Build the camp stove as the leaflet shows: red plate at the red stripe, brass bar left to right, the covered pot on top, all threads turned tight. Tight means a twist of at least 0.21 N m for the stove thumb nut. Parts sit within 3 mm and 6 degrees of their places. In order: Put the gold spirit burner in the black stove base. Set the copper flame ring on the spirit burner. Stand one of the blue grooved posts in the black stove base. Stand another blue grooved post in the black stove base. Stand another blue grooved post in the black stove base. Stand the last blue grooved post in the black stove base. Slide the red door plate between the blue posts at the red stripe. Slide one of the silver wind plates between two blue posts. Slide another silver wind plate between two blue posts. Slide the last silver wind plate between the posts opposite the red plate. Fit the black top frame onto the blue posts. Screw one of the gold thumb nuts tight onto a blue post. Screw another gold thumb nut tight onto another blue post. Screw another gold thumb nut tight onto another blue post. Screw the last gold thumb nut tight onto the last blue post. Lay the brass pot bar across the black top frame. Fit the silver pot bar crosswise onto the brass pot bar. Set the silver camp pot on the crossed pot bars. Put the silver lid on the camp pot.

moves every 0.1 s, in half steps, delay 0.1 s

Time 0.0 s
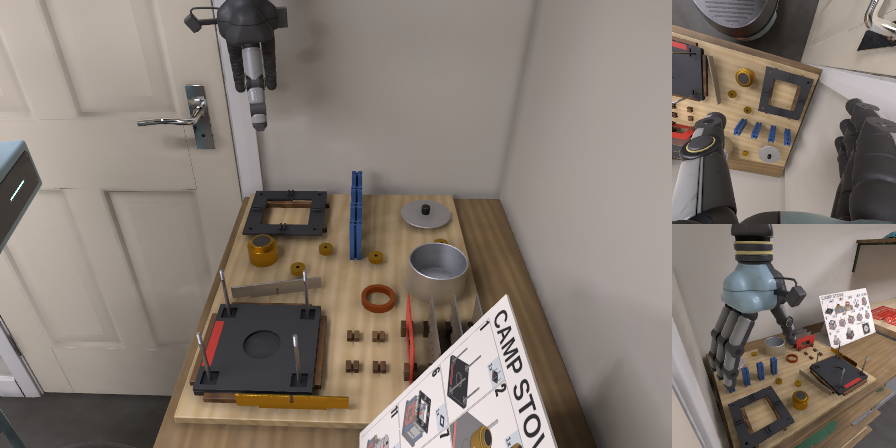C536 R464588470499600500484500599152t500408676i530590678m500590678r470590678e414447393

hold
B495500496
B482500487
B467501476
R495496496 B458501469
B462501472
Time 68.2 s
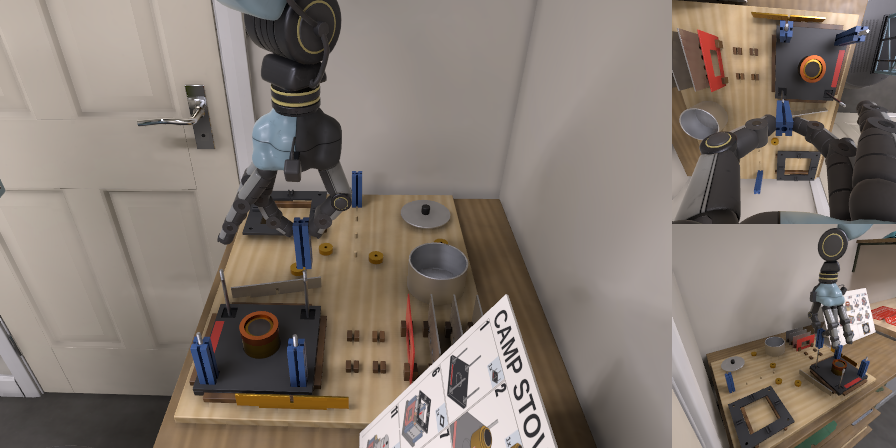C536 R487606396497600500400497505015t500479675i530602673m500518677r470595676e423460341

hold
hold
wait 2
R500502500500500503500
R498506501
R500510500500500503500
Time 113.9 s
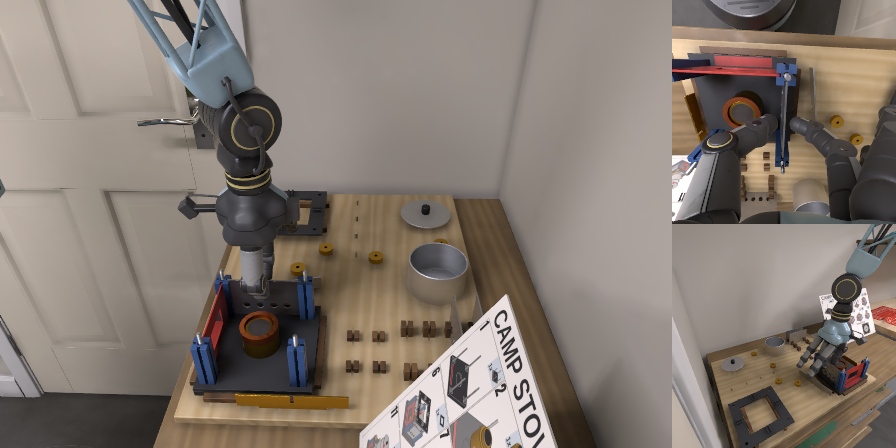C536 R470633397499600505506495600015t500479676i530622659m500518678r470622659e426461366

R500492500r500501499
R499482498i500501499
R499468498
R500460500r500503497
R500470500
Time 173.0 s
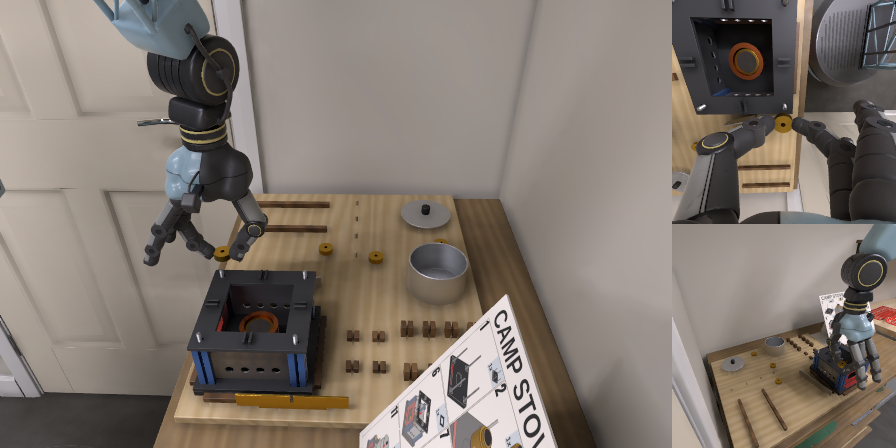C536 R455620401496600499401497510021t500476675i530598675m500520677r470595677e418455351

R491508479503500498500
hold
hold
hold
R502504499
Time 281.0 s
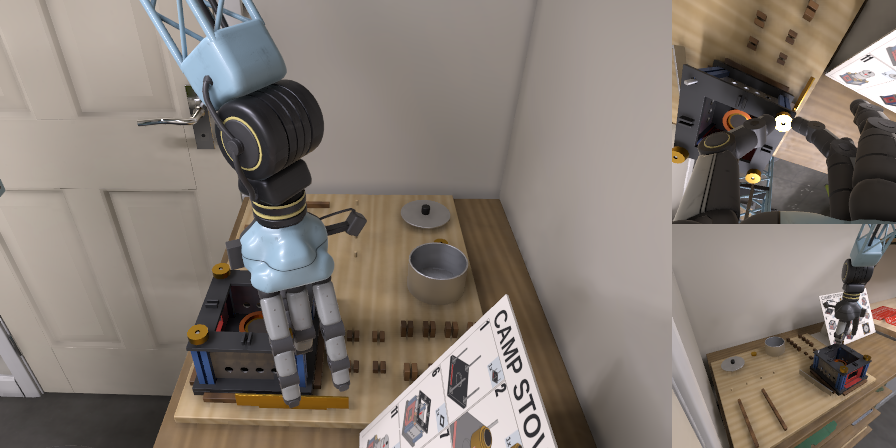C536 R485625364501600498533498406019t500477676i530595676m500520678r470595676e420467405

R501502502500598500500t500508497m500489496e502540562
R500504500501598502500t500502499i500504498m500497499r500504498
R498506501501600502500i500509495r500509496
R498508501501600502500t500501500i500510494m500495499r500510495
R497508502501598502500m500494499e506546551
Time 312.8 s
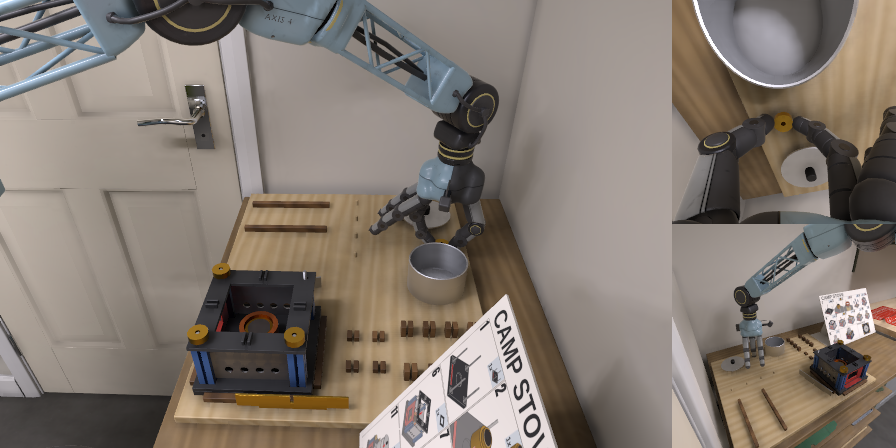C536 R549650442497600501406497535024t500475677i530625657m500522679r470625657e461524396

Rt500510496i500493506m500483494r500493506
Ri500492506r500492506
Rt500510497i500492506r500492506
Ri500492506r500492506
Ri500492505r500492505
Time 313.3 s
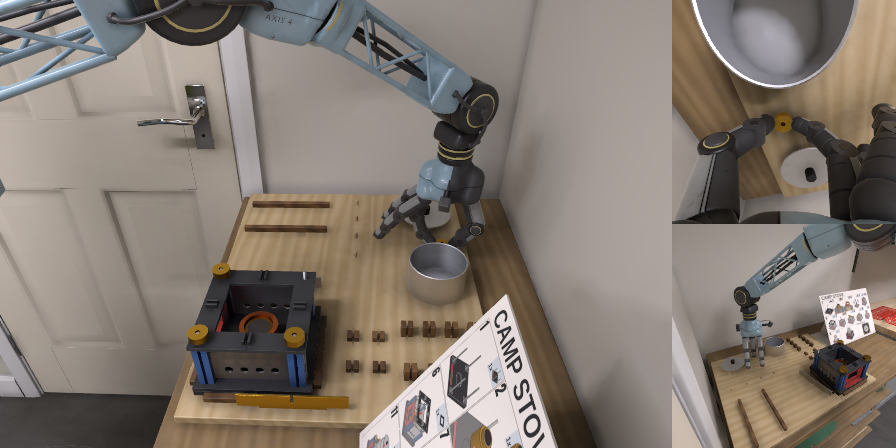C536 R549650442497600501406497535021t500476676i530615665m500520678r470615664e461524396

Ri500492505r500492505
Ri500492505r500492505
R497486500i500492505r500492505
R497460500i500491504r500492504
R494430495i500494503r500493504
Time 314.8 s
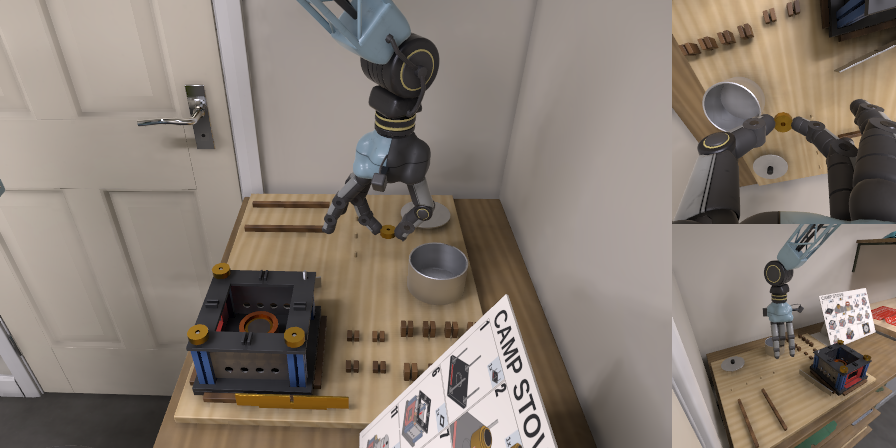C536 R518626421498600502406497535021t500476676i530595676m500520678r470595676e443480378

R410478435
R412478437
R413478435
R426484446
R445496461
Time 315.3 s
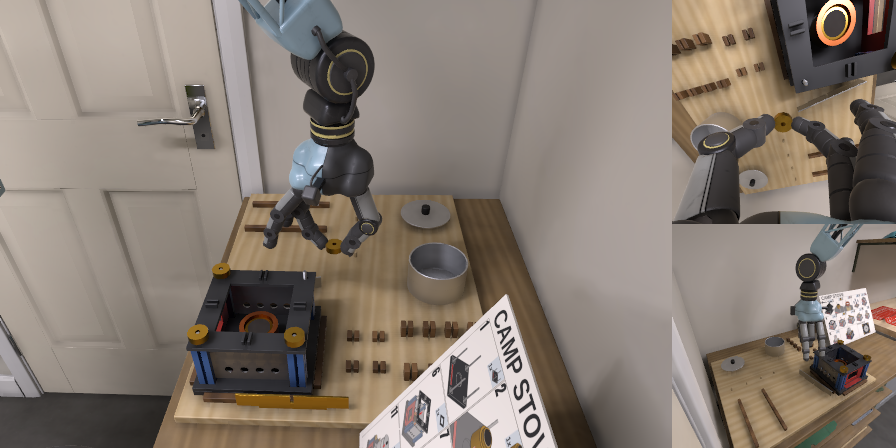C536 R496621404498600501406497535021t500476676i530595676m500520678r470595676e429464369

R471504479
R490504493
hold
R500498500
hold
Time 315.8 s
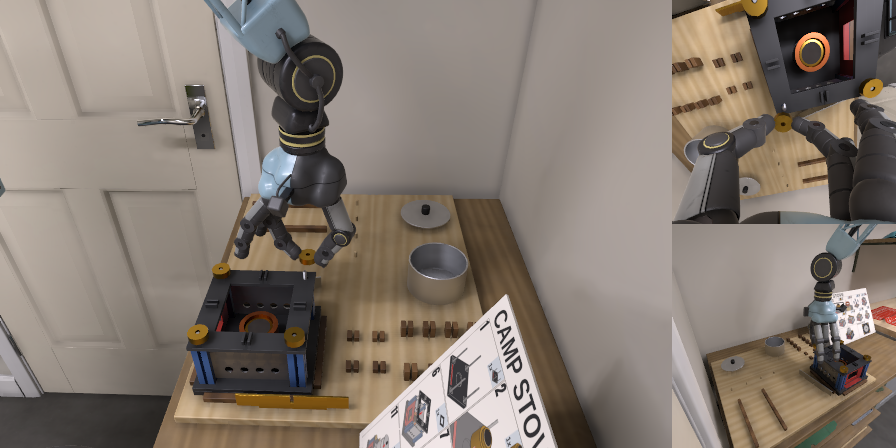C536 R488620399497600501406497535021t500476676i530595676m500520678r470595676e425460367

hold
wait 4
R493504490
R489510483
R491508484
hold
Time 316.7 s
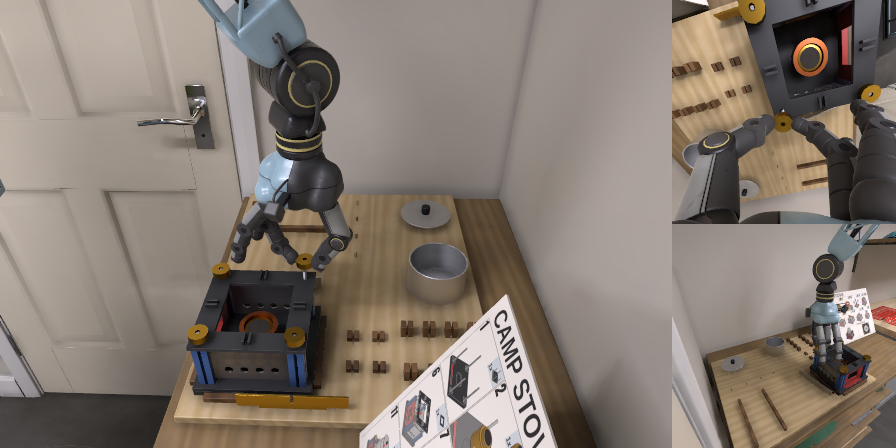C536 R487621397497600501406497535021t500476676i530595676m500520678r470595676e425460366

hold
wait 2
R500502500
R500506500
R499510498
R499510498
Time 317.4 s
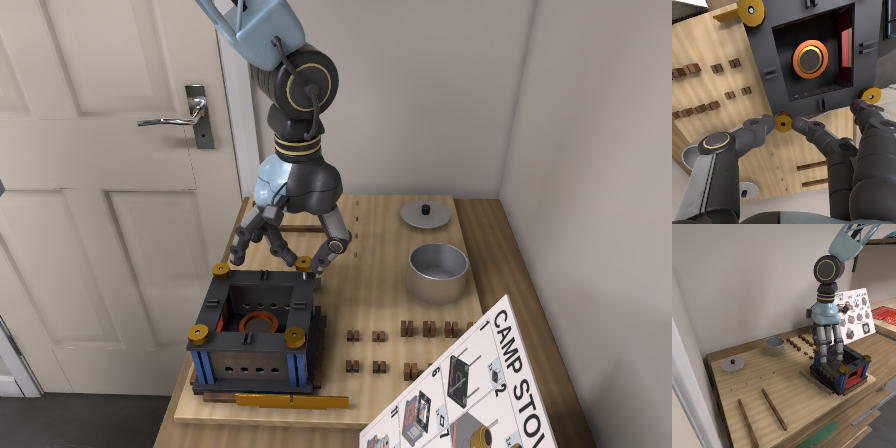C536 R486622397497600501406497535021t500476676i530595676m500520678r470595676e426460366

R500510500
R500508500
R500510500
R499508498
R500508500
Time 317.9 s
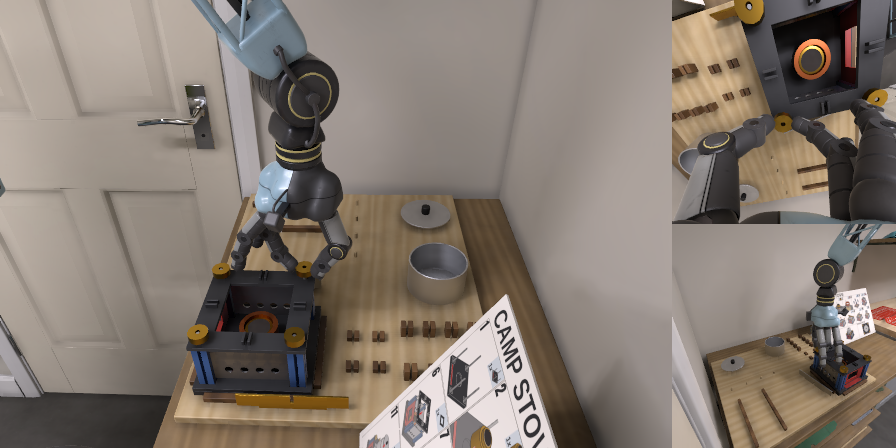C536 R486625397497600501406497535021t500476676i530595676m500520678r470595676e427462366

R500508500
R500498500
hold
hold
hold
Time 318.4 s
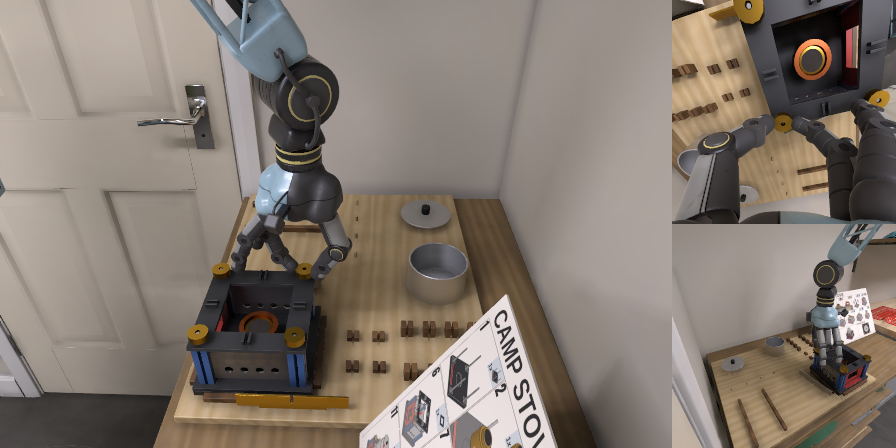C536 R486625397497600501406497535021t500476676i530595676m500520678r470595676e427462366

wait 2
R500500500500548500500t500511496
R502500499500594500500
R501498502500616500500
R500498500500616500500
R500498500500616500500e481494557
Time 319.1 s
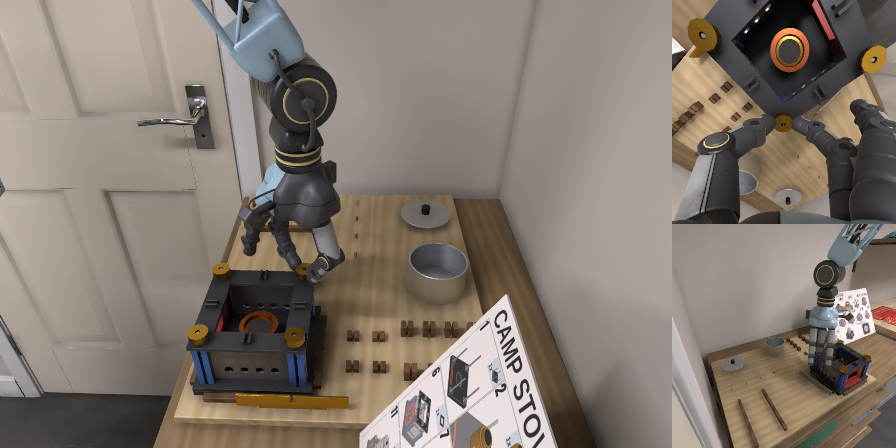C536 R487625397497600503436496577020t500476676i530595676m500520678r470595676e426461372

R500498500500616500500
R500498500499614498500
R502498499499612498500
R500498500500612500500
R500498500500612500500
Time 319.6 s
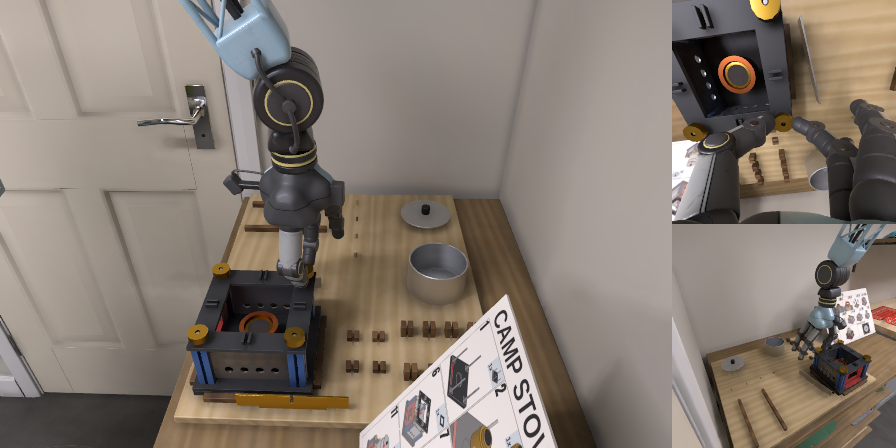C536 R487626397501600503533497594021t500476676i530595676m500520678r470595676e421460385

R500496500500608500500e477506565
R500496500499606498500
R500496500499606498500
R500496500500606500500
R501496502500606500500
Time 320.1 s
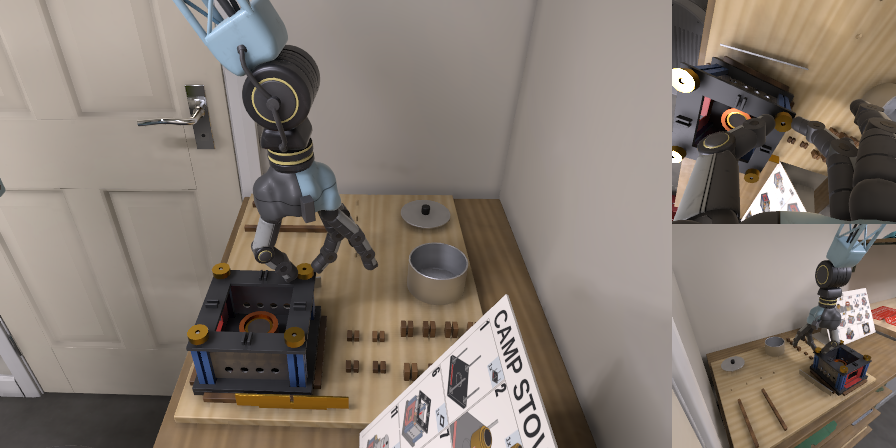C536 R487626397503600501597497526021t500476676i530595676m500520678r470595676e416462401

R500496500499606498500
R500496500499604498500e479524569
R501496502500602500500
R503496500500602500500
R501496502500602500500e483532563
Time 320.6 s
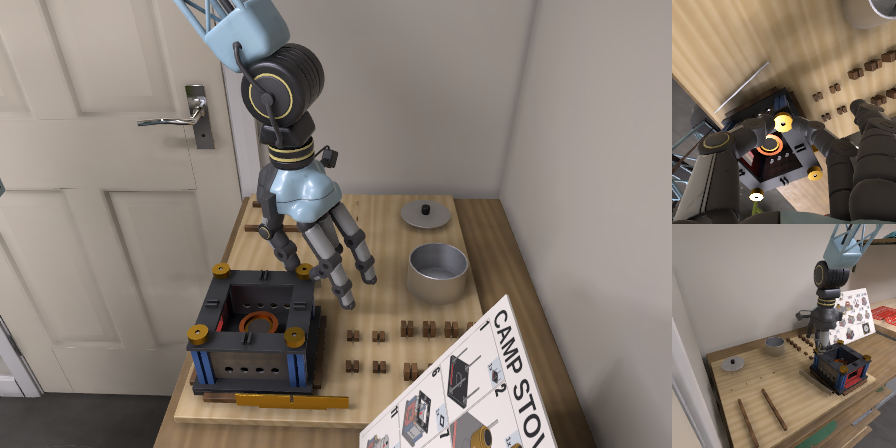C536 R487626396502600498578497437021t500476676i530595676m500520678r470595676e412468417

R501496502499600498500
R501496502499600498500
R501496502502598499500m500483493
R500496500502598499500e489538551
R502498499500596500500
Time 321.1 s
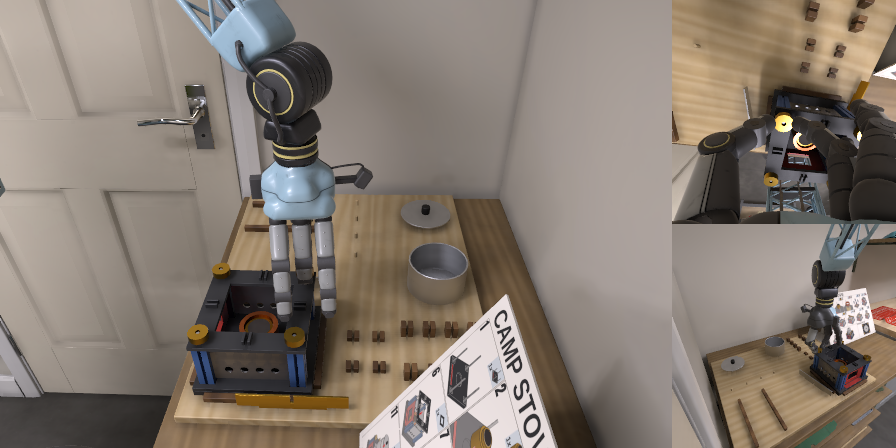C536 R487625397500600496508496400021t500476676i530595676m500521679r470595676e408476431

R500500500500596500500
R500500500500596500500
R500500500500598500500e493542540
R500502503500580500500t500504499m500490497
R500504503500542500500t500499500m500500501
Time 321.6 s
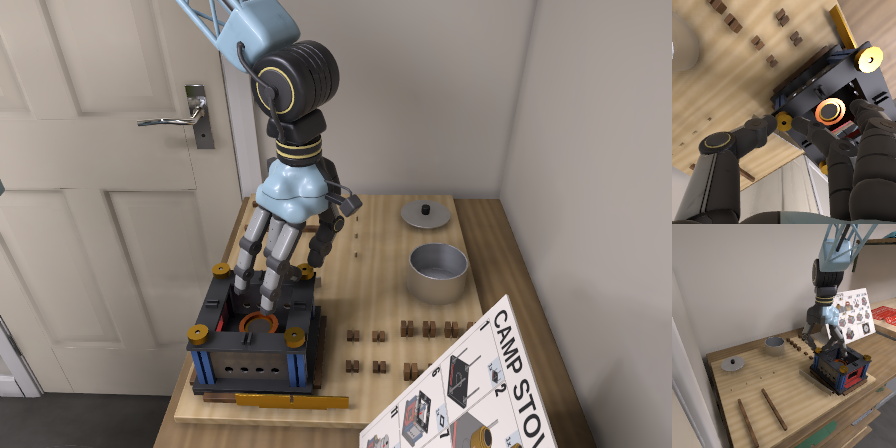C536 R487625396497600498423496436017t500479675i530595676m500520678r470595676e406486443

Rt500497501m500502501
R500504500t500496501m500502501
R498504501501480502500m500502500
R499504498500444500500t500497500m500502500
R500502497500416500500t500495500m500505500e505470471
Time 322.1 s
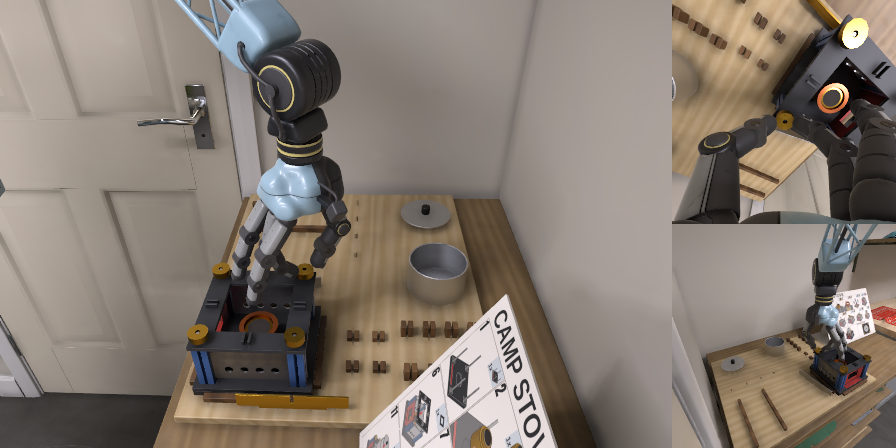C536 R487625397497600498414496448021t500478675i530595676m500522679r470595676e406487444

R499500498498404501500t500494500i500514493m500507499r500514492
R499500498498400501500t500495501i500520489r500519489
R499502498498400501500t500496501i500522486m500502500r500520488
R499500498500400500500i500515489r500516488e508460451
R497500500500400500500i500510492m500499500r500511491
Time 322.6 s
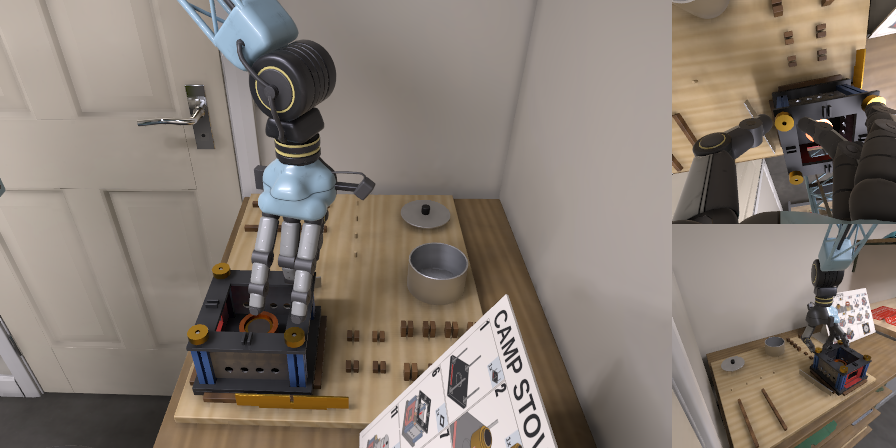C536 R487625397499600496471496404034t500472675i530610668m500529678r470609668e407478435

R499500498501400502500i500506495m500499500r500507494
R499498498500400503500i500504497r500504497
R502498499500402500500e513468448
R498500501500402500500
R500500500500400500500
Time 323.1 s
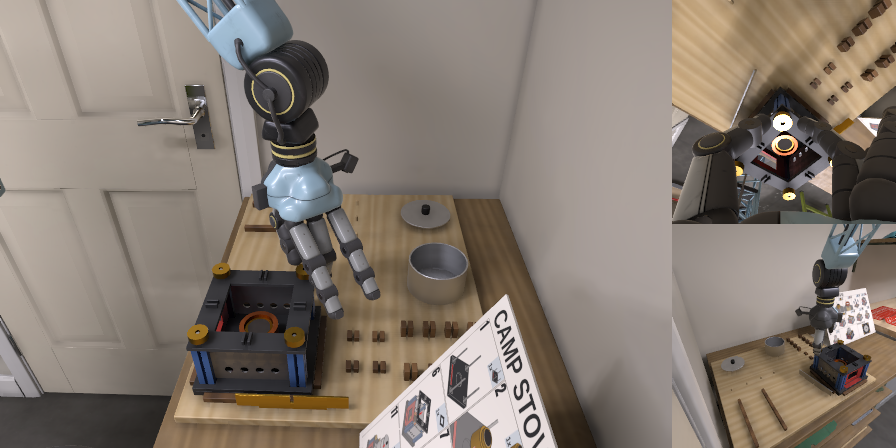C536 R487625396502600497564497423035t500470676i530625657m500529678r470624657e410469421

R500500497500396500500
R499500498500396500500
R497500500500396503500
R500500500500396503500e516486442
R502500499501394502500
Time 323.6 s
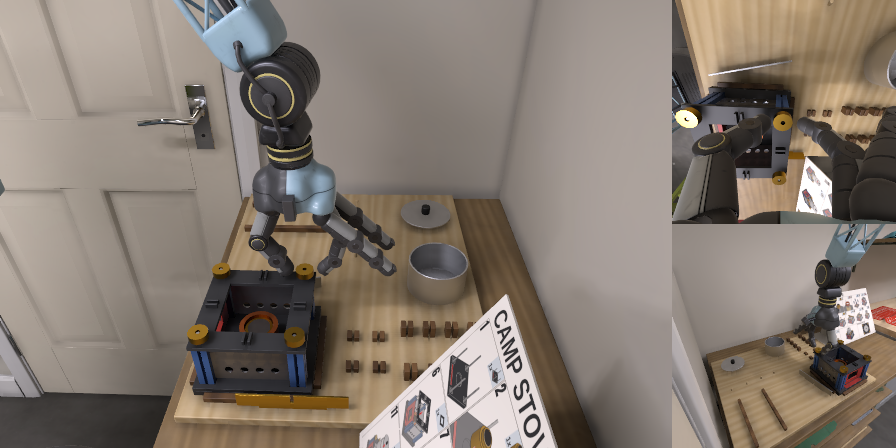C536 R487625397503600500600497504035t500470676i530625657m500528678r470624657e415463404

R499500498500392500500
R500498497500392500500
R500500500501392502500
R500500500501388502500e520498444
R500500500501386502500
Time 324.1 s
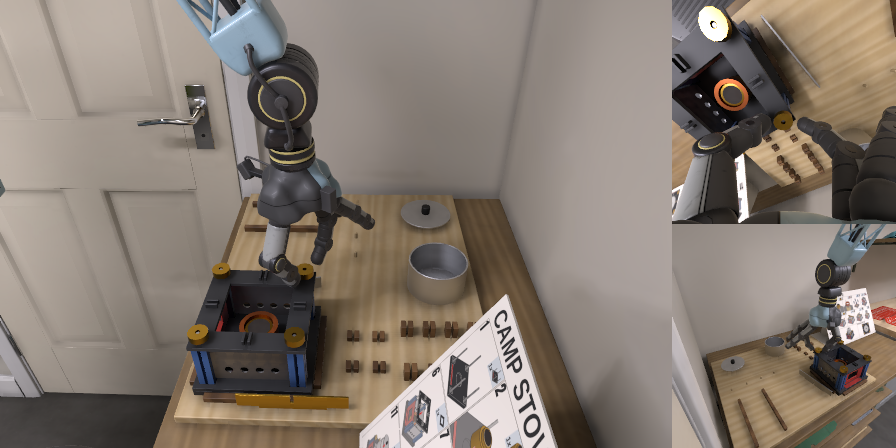C536 R487625397501600502553497585035t500470676i530625657m500528678r470624657e420460389

R498500501500386500500
R500500500500386500500
R502500499500386500500
R500500500501386502500
R500502500500386503500e517508457
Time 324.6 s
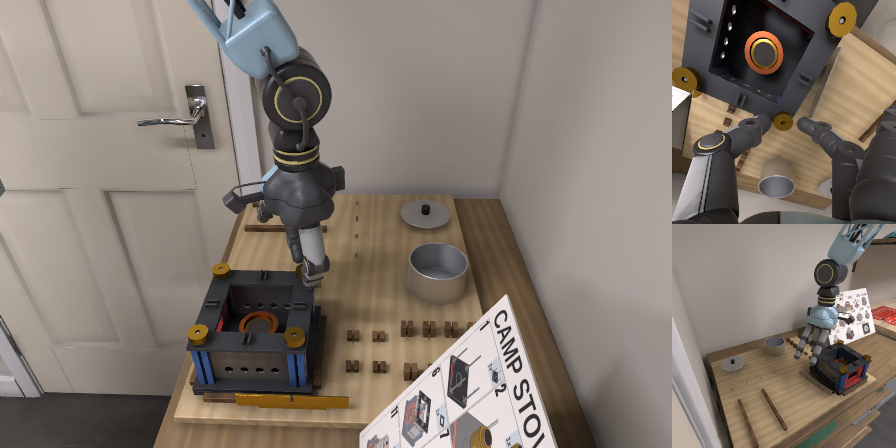C536 R487625397498600503455497589035t500470676i530625657m500528678r470624657e424460375

R499502498498386501500t500503500m500497500
R498504501500386500500t500505500m500495500
R498502501501400502500t500505500m500495500
R502502499501440502500t500505500m500495500
Rt500505500m500495500
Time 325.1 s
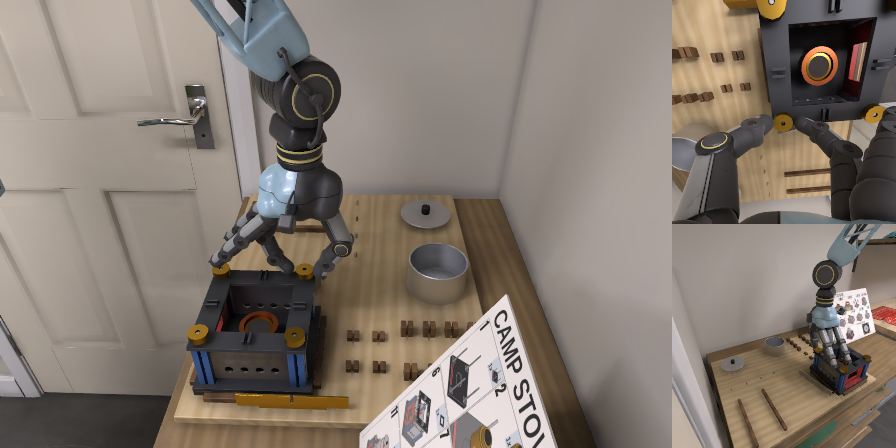C536 R486625397496600500402496519028t500473676i530625657m500525678r470624657e429463364

Rt500501500m500499500
Rt500504499i500499501m500493498r500498502
R498500501500514500500t500508497i500495504m500487495r500493506
R498500501500556500500t500510496i500491507m500484494r500493506
R500500500500594500500t500510496r500492506e486490544
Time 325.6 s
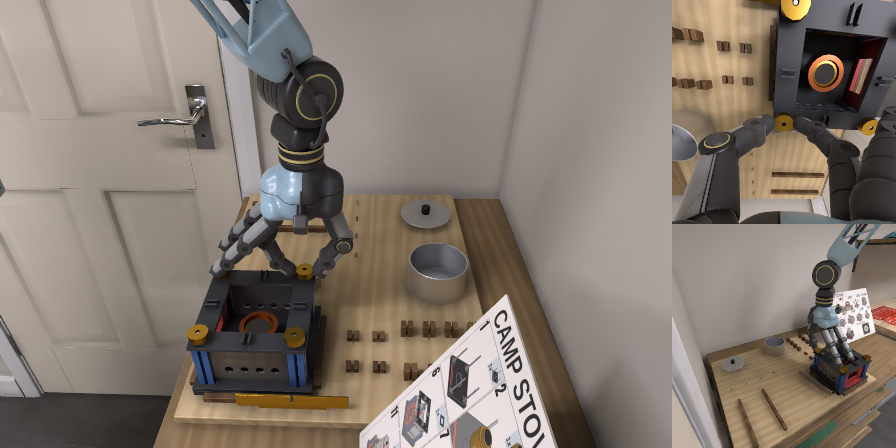C536 R487625396496600500400496505022t500476676i530623659m500521678r470622659e429463363

R500498500499614498500t500511496i500492506m500485494r500492506
R500498500499616498500i500492505r500492506
R500498500499616498500i500492505m500485495r500492505
R500498500502614499500i500492505r500492505
R500498500502614499500i500492505r500493504
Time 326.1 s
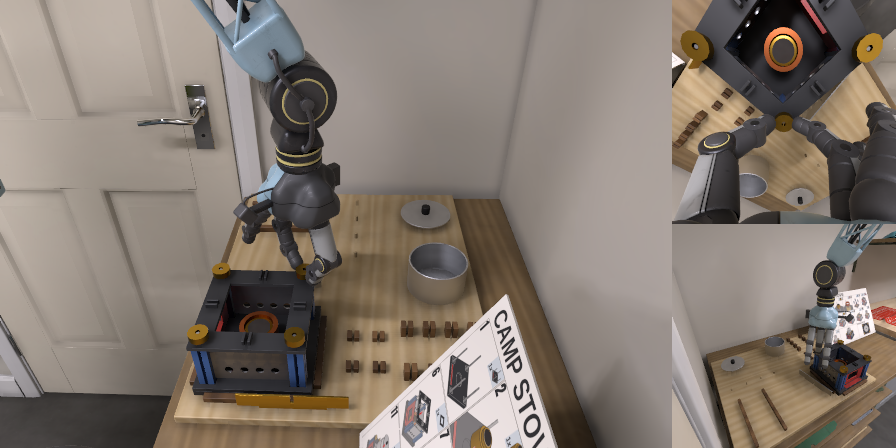C536 R487626397497600502437496578020t500477675i530611668m500521677r470611668e425461374

R500498500500614500500i500492505r500492504
R500496500500614500500i500491504e478498564
R501496502499614498500i500493503r500494503
R501496502499612498500i500495502r500494503
R501498502500610500500
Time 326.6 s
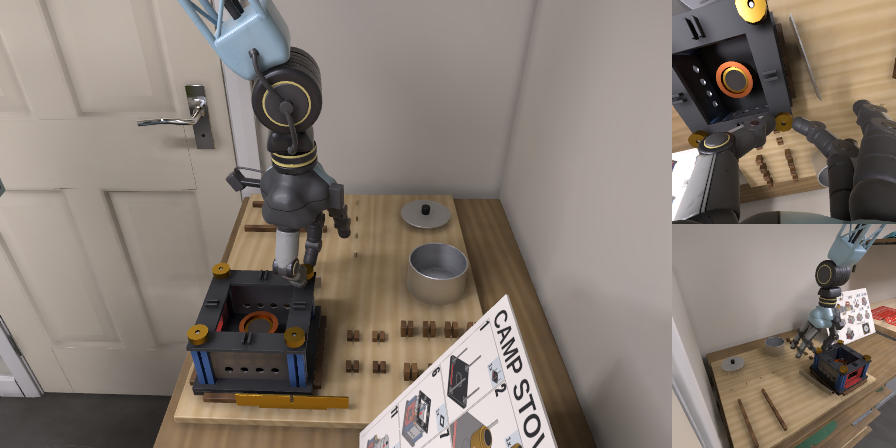C536 R487626397501600503543497590020t500476676i530597675m500520678r470599674e420460388

R500498500500610500500
R500496500499610498500
R501496502499608498500
R501496502500604500500
R503498500500604500500e481520567
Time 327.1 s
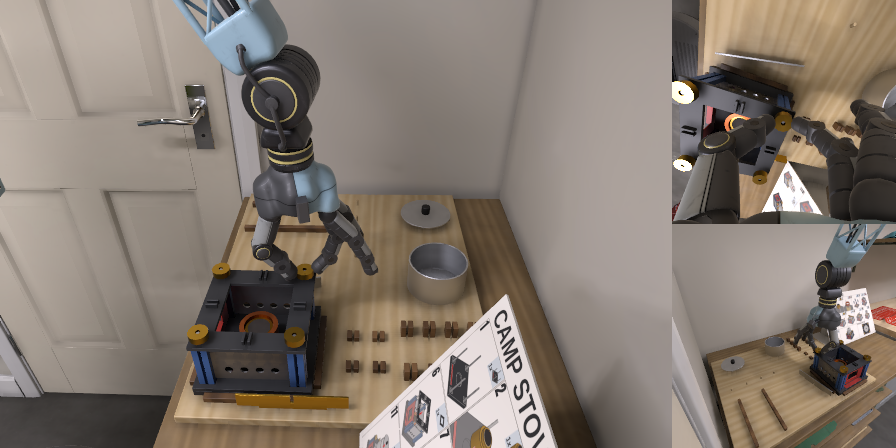C536 R487626397503600501597497523020t500476676i530595676m500520678r470595677e416463403

R502498499500604500500
R501498502499602498500
R502498499499600498500e480530566
R500498500500600500500
R500500500500600500500
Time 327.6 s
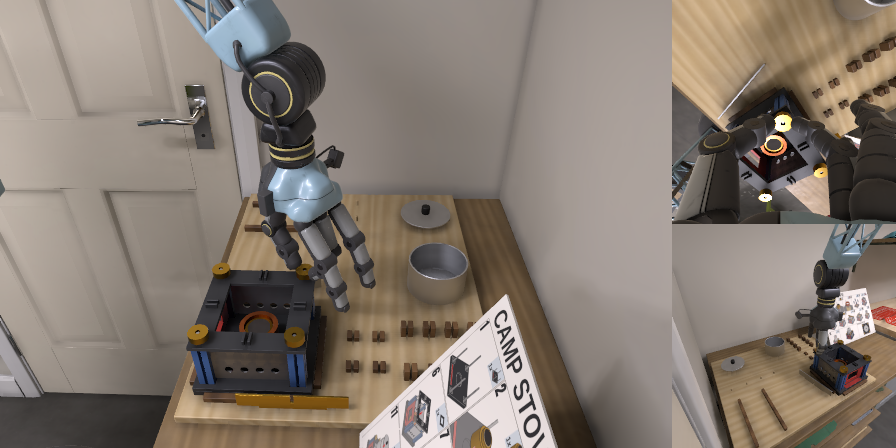C536 R487625397502600498571497430019t500476676i530595676m500519678r470595677e411468419

R500502500500600500500m500488496
R500504500500600500500t500505499i500502499m500495498r500503498e489542561
R500506500500600500500t500502500i500508496m500498500r500508496
R500508500500598500500t500502500i500510495m500495499r500511494
R499508498500596500500t500502500i500508496m500493498
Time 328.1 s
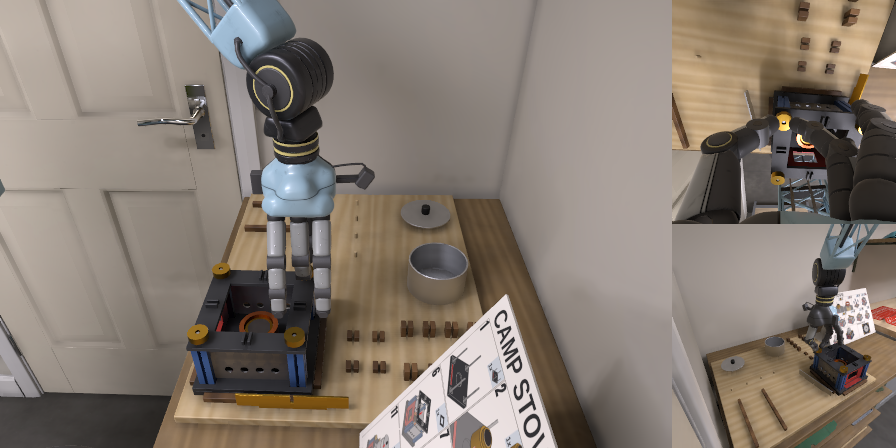C536 R487624397500600497489497401012t500482674i530598675m500517677r470598675e407477433

R497508500501596502500t500503499m500492497r500504498e495546546
R496508501501596502500t500504499i500500501m500490497r500500501
R497508502501590502500i500498501r500498501
R498508501500560500500t500501500i500503498m500494498r500502498
Rt500492501i500513491m500503500r500513491
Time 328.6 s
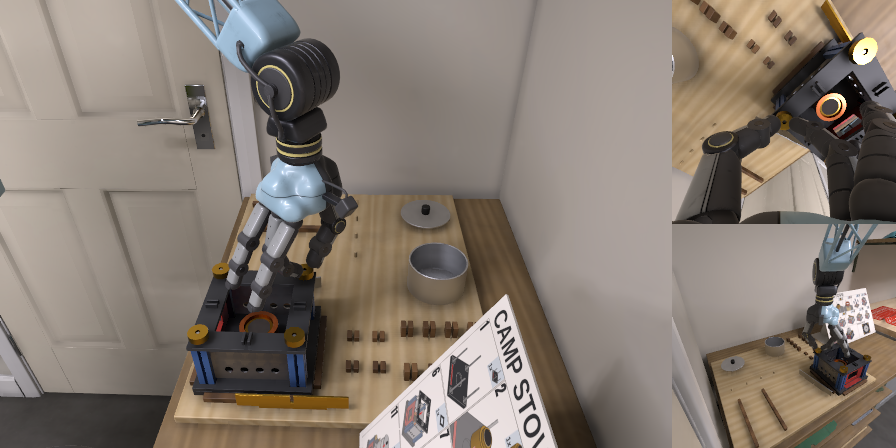C536 R487624396497600498418496443010t500484674i530605672m500517677r470605672e406487444

R498506501t500487502i500516489m500510501r500516489
R498504501501494502500t500486502i500515489m500511502r500514490
R497504500500464503500i500509492m500512502r500510492
R499502498498428501500m500505501e506476475
R499500498500406500500t500498500i500502498m500501500
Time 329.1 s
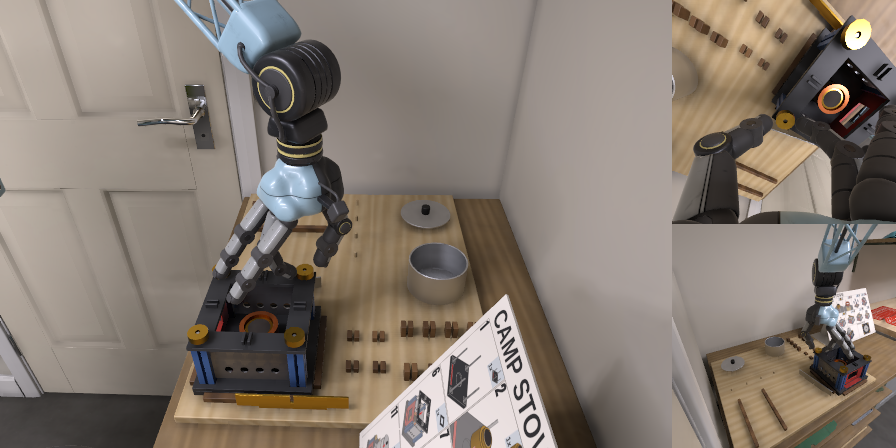C536 R487625397497600498414496450030t500472675i530622660m500526678r470621660e406487444

R499500498500402500500e507464462
R499500498498404501500m500499500
R499500498498404501500
R499500498500402500500
R500500497500400500500e511462449
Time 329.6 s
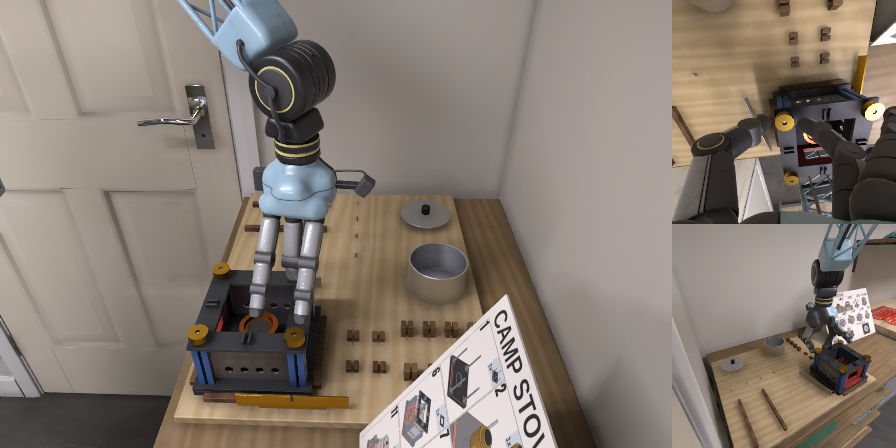C536 R487625397499600496487496401036t500469676i530625657m500528678r470625657e407478434

R499500498500400500500
R498500501498402501500
R499498498498402501500
R500500497501400502500e516472442
R500500500501398502500
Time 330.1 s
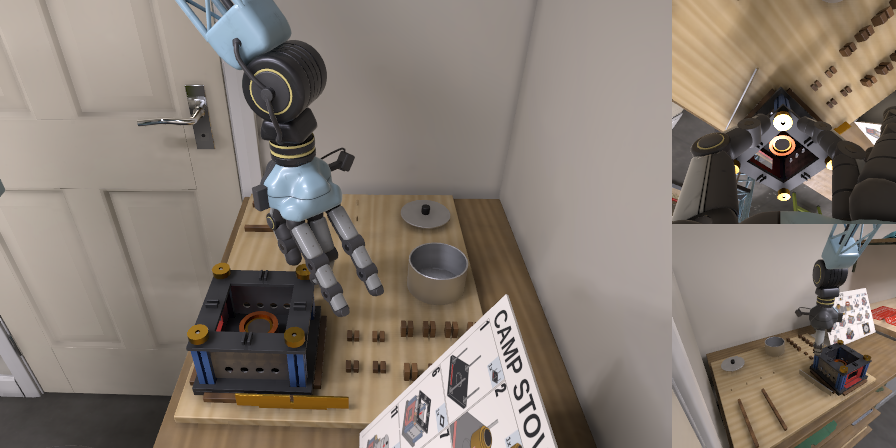C536 R487625397502600496562496422035t500469676i530625657m500528678r470625657e410469420

R500500500500398500500
R500498500500396500500
R499500498501396502500
R499500498500394503500
R499500498498394501500
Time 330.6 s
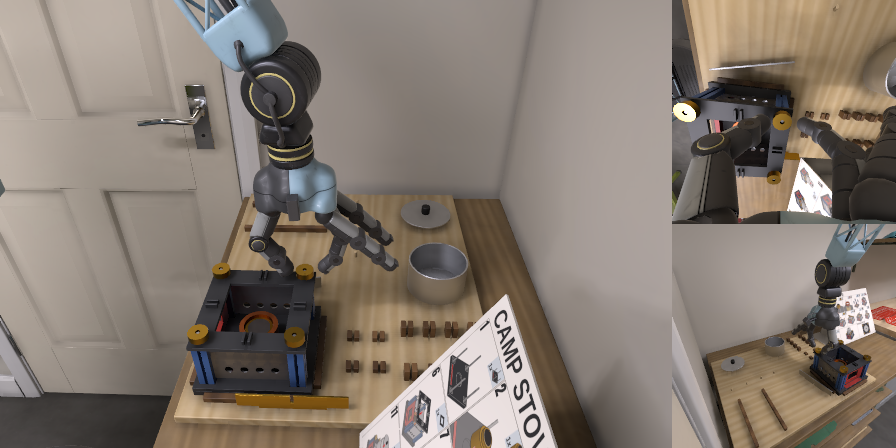C536 R487625397503600500599497511035t500469676i530625657m500528678r470625657e415463404

R500500500500392500500e518490444
R500500500501392502500
R500502500501390502500
R500500500501388502500
R499500498500386500500
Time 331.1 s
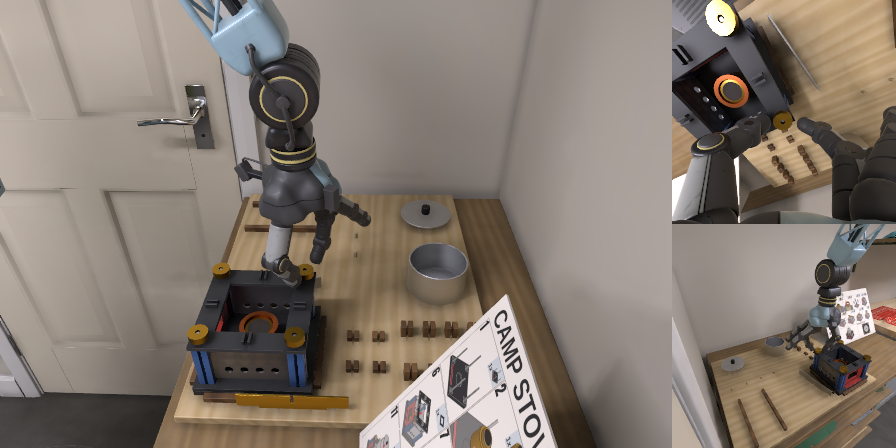C536 R487625397501600502546497589035t500469676i530625657m500528678r470625657e420460389

R500500500500386500500e517502449
R500500500501386502500
R500500500501386502500
R502500499500386500500
R500502500500386500500e517508459
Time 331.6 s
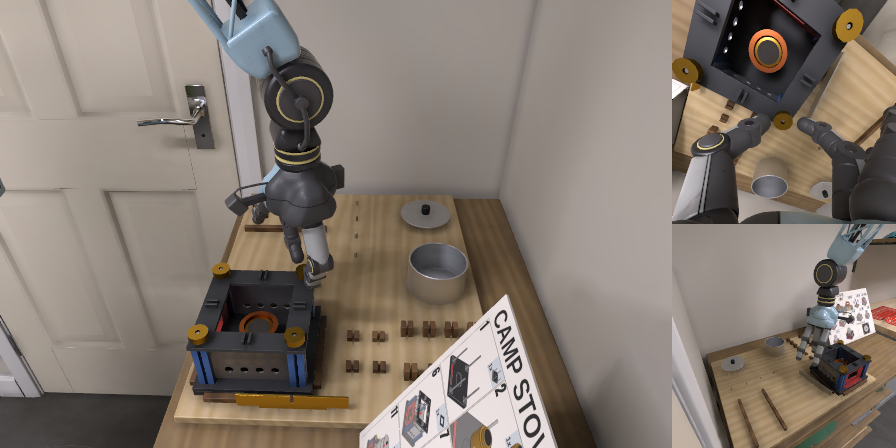C536 R487625397498600503448496586035t500469676i530625657m500528678r470625657e424461374

R498502501498386501500t500503500m500496500
R498504501500386503500t500505500m500495500
R500502500501414502500m500495500
R502502499500458500500t500504500m500495500
Rt500504500m500495500
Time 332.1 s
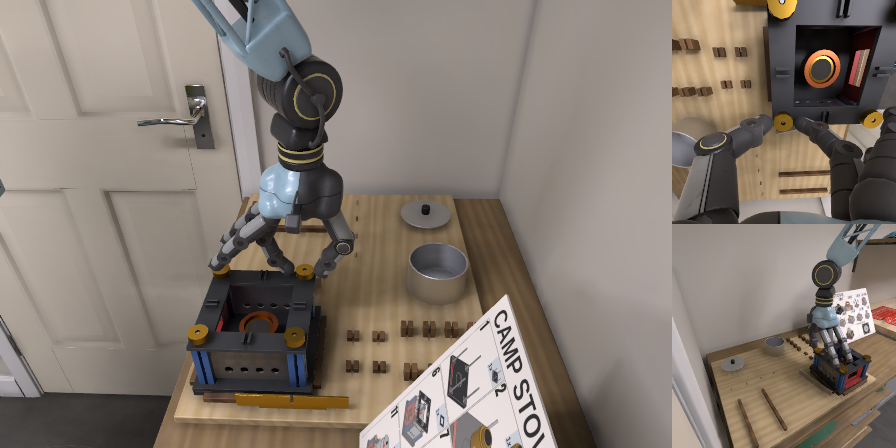C536 R487625396496600500400496506027t500473676i530625657m500524678r470625657e429463364

R498500501t500504500m500501500
Rt500501500m500497499r500499500
R499500498502530499500t500505498i500496504m500491496r500496503
R500500500502574499500t500508497i500493506m500484495r500493506
R500498500500606500500t500509496i500493506m500484494r500492506e486492544
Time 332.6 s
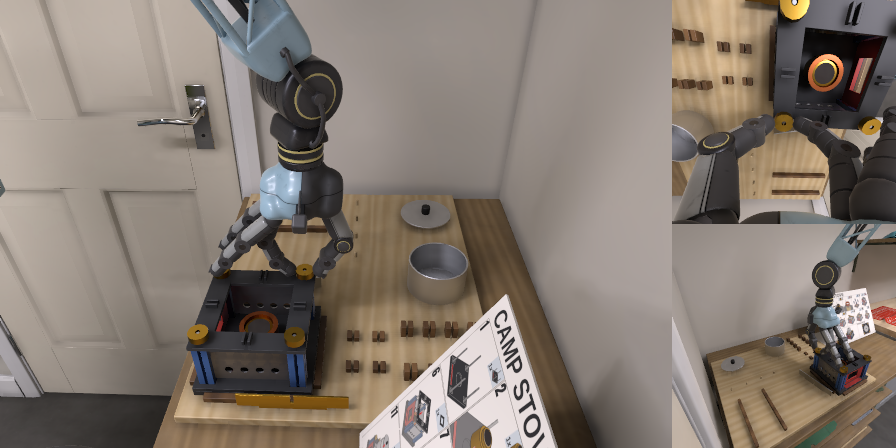C536 R487625396496600500400496509022t500476676i530624657m500522678r470623658e429463364

R501498502500614500500t500509497i500492506r500492506
R501498502500616500500t500509497i500492506m500485495r500492506
R502498499502616499500i500492506r500492505
R502498499499614498500i500492505r500492505e480494553
R502498499499614498500i500492505r500492505
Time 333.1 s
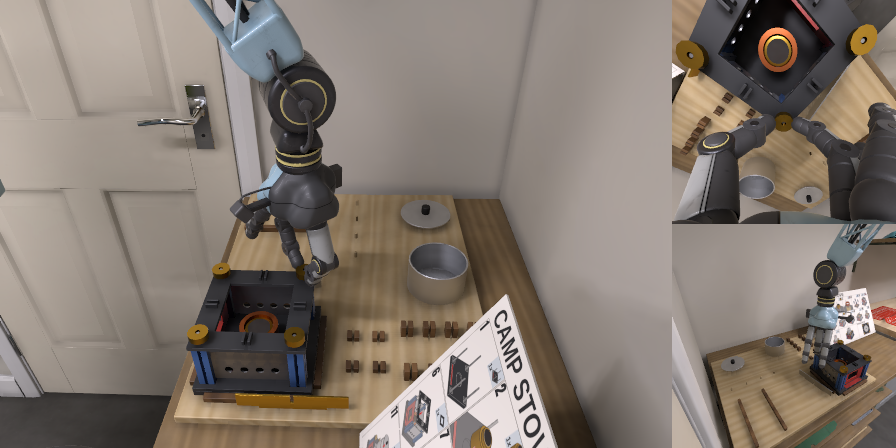C536 R487626397498600503453496588020t500476675i530612667m500520677r470611667e425461375

R501498502500614500500i500492505r500492505
R503496500502616499500i500492504r500492504e479498559
R502498499500614500500t500510497r500491504
R501498502499612498500
R500498500499610498500i500495502r500496502
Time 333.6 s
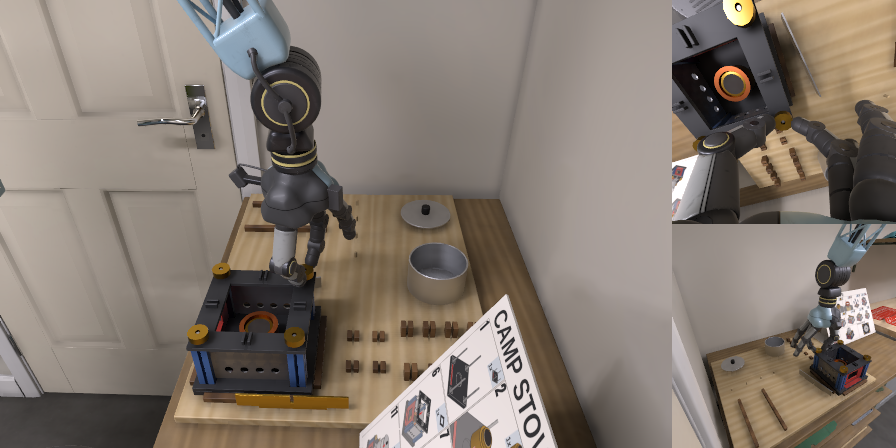C536 R487625397501600503551497586020t500476676i530599674m500519677r470598674e420461389

R500498500500608500500
R500498500500608500500
R500500500500606500500e479516569
R501500502499604498500
R501500502500604500500
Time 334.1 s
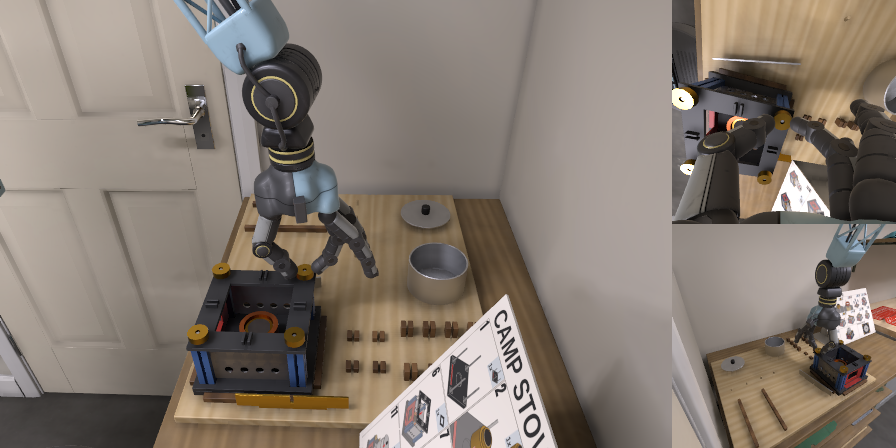C536 R487625396503600501599497516019t500476676i530595676m500518677r470595676e415463404

R501500502500604500500
R501502502500602500500t500509497m500493498r500501500
R498504501500600500500t500505498i500504498m500501501r500505498e484534568
R500506500500600500500t500502499i500509496m500499500r500509496
R500506500500600500500i500512494m500499500r500511494
